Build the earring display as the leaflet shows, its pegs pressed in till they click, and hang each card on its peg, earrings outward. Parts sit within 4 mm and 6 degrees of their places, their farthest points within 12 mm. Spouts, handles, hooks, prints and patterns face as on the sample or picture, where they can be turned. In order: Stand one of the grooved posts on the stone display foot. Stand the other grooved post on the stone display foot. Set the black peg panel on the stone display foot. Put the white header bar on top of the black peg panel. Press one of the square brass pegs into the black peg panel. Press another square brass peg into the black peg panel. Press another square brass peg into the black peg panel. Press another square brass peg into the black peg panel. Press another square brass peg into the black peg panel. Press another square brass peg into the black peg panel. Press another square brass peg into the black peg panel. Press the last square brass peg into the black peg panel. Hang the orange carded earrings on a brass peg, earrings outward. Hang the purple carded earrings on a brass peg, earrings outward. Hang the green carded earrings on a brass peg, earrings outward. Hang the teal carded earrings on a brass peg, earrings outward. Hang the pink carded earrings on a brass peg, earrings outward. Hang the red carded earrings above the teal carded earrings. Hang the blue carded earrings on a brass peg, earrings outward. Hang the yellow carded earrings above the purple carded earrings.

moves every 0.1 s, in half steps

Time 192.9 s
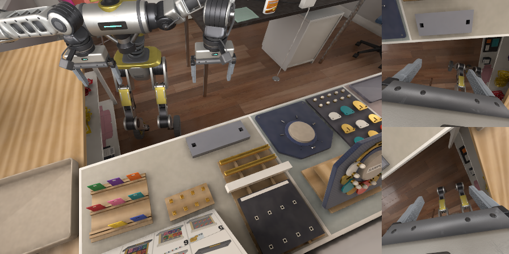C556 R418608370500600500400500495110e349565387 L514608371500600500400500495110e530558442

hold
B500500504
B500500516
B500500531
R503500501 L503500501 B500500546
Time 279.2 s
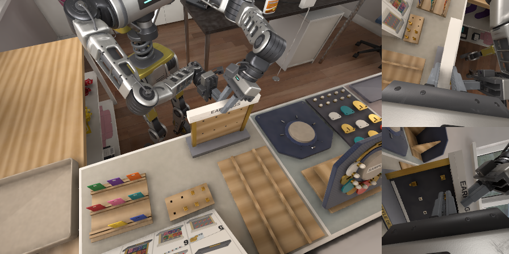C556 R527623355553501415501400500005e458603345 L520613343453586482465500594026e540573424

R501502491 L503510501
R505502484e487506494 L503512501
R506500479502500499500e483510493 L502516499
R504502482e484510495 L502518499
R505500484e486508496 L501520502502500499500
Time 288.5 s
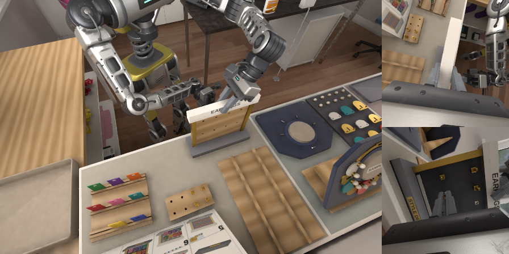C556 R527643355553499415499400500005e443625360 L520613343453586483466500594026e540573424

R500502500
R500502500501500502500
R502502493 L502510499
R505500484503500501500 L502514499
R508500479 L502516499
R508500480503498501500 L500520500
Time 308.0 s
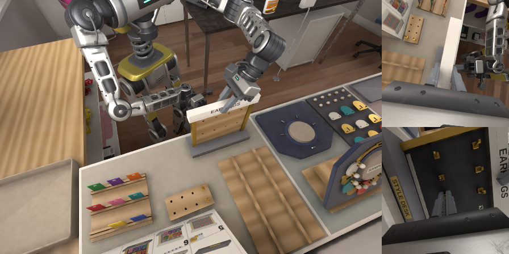C556 R518643346554501416500400499005e427628356 L520613343453586482466501594026e539574424

R503500489 L501526502504500499500
R499500498 L500526500504498499500
R500500500 L502526499
hold
R500500500
hold
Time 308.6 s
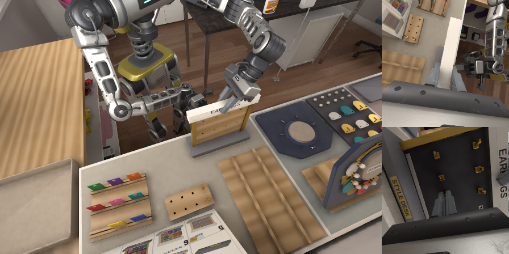C556 R518643346553501415501400499005e428628356 L520613343453586482466501594026e539574424

R500500500500500500517
hold
hold
hold
R500504500
R493504504 L502524499
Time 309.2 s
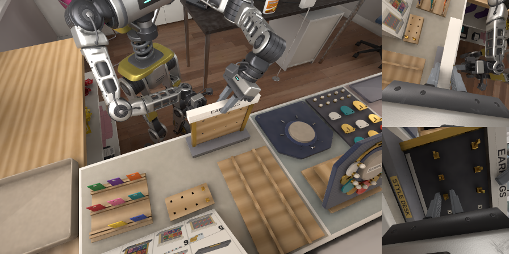C556 R517643346553501415500400500022e427628357 L520613343453586482466501594026e539574424

R482506510504500499500e491500497 L502522499
R465520514516500497500 L502518499
R444534515529500492500 L503514501e503498503
R422542505547502489500 L503510501
R408540490561504486500
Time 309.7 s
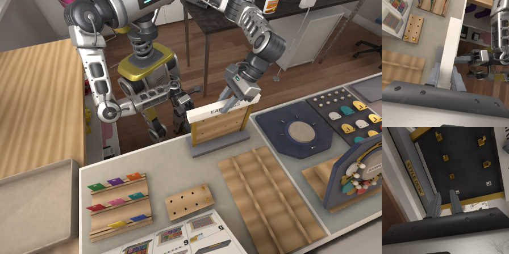C556 R503650349553520418494404473022e417628356 L520613343453586483466500594026e540573424

R402528471569510486500
R405514454569514486487e395446451
R417502433567520486500e407428442
R434494416566524489500e424416441
R458490406563530492500e450418445
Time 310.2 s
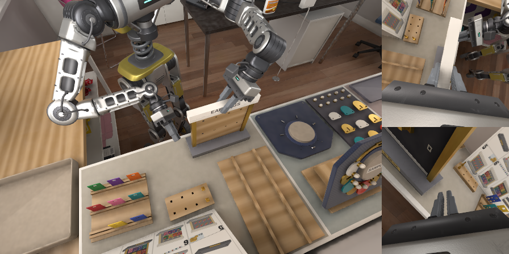C556 R481651333546560435474439425009e390613343 L520613343453586483466500594026e540573424

R479488399559534493500
R501492396555540494500
R520494396553544495500
R537496401549546496500
R549498408546548499500
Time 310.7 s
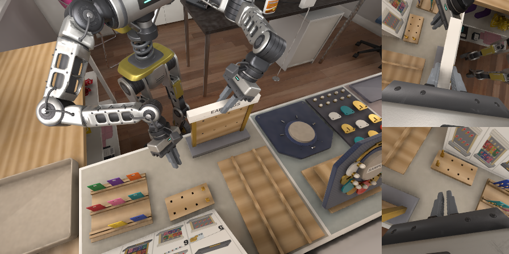C556 R485649305529585455440480423009e394604334 L520613343453586483466500594026e540573424

R562504414544552500500
R570508424540554501500
R574514444535554503500
R574518463529552505500
R558518485521540506500
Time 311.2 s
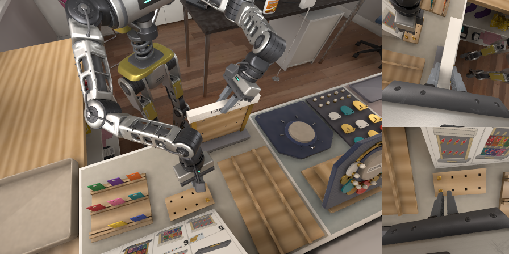C556 R503651290511597477410500457009e429605333 L520613343453586483466500594026e540573424

R538516500512528504500
R516512503505514503500
hold
hold
R499512498
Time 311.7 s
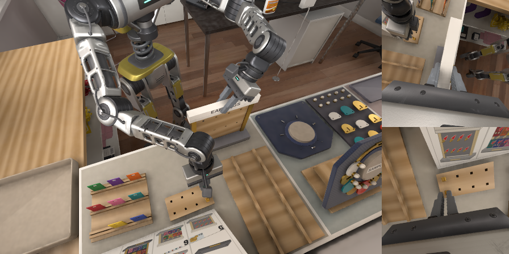C556 R506653290508598480406500465009e439604334 L520613343453586483466500594026e540573424

R501522496500502500500
R501534497
R499538498
R500534500
R500522500
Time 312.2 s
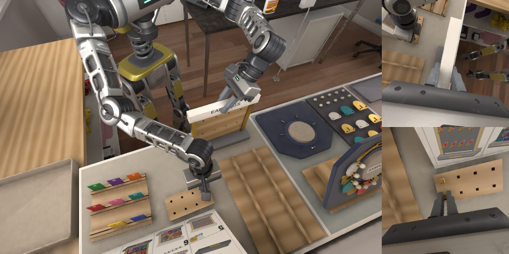C556 R506661290507598481406500466009e440606336 L520613343453586483466500594026e540573424

R502510499
R499506498500500500491
hold
R500506500501500502500
hold
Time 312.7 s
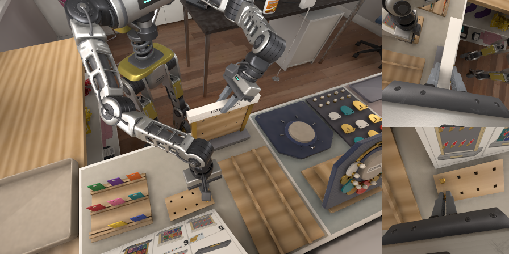C556 R506661290507598480406500466005e440606336 L520613343453586483466500594026e540573424

hold
R499496498
R497482499498498501500
R488462496496490499500
R473452496491480497500e442496479
R452462508482466496500
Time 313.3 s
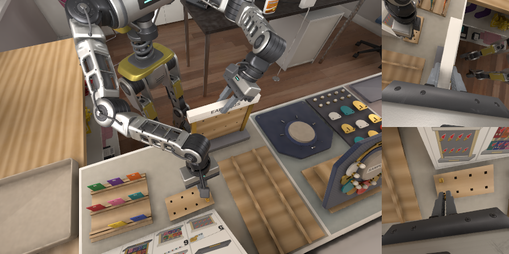C556 R504656289509597478408499461005e434605334 L520613343453586483466500594026e540573424

R433480527473454496500
R425490548468448498500
R425494567464444499500
R432498582460444501500
R440498592456446502500
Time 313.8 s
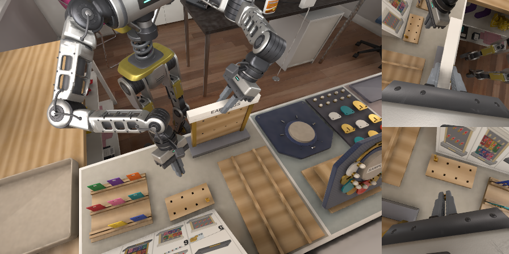C556 R485650303527586457437482424005e398605334 L520613343453586483466500594026e540573424

R451496599453450503500
R463494603449454506500
R482488605446460508500
R503480604441464507500
R528468598437468508500e538570538
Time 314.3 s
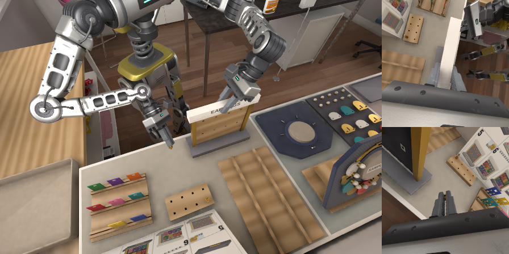C556 R477648331545561435472441424005e385607341 L520613343453586483466500594026e540573424

R552458586434474511500e566580541
R575446566430480513500e592578541
R587438547429484513500e604562535
R587428528429490515500e604538520
R580424511434494516500e595516508
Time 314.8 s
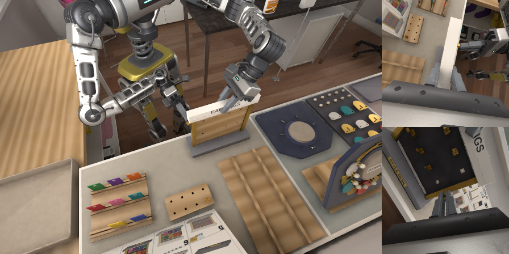C556 R496633347553520417493404472005e409624350 L520613343453586483466500594026e540573424

R559436501447498513500
R537454496465500509500
R518476496482500504500
hold
R501500497
